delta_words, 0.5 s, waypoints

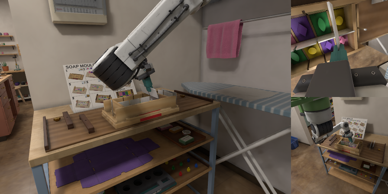R 12 183 836, 28 94 21, 81 -34 48, 3. Base. Camera 1162, -1 26 97, 100 5 0

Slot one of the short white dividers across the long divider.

R down 6 near 1 tipnear 2 tipright 1 close 3 B500500500
